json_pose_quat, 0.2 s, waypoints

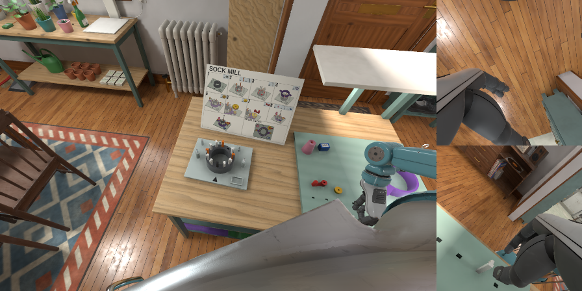R 100 -513 884, 0 0 -100, -87 49 0, 15, tips 15 26 124, 15 69 126, 6 43 74. L -258 381 718, -95 20 -25, -27 -9 96, 96, tips 15 12 123, 21 -106 124, 4 -106 125. Base. Head -21 54. Camera 96 -26 1506, 55 -21 -81, -36 -93 0
{"right": {"position": [0.100, -0.513, 0.884], "rotation": [0.002, -0.504, 0.864, 0.000], "gripper": 0.015, "thumb": [0.015, 0.026, 0.124], "index": [0.015, 0.069, 0.126], "middle": [0.006, 0.043, 0.074]}, "left": {"position": [-0.258, 0.381, 0.718], "rotation": [0.350, 0.539, -0.576, -0.505], "gripper": 0.096, "thumb": [0.015, 0.012, 0.123], "index": [0.021, -0.106, 0.124], "middle": [0.004, -0.106, 0.125]}, "base": [0.000, 0.000, 0.000], "head": [-0.364, 0.942]}

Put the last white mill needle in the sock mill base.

{"right": {"position": [0.097, -0.514, 0.882], "rotation": [0.000, -0.505, 0.863, -0.001], "gripper": 0.016}, "left": {"position": [-0.258, 0.381, 0.717], "rotation": [0.351, 0.539, -0.573, -0.508]}}
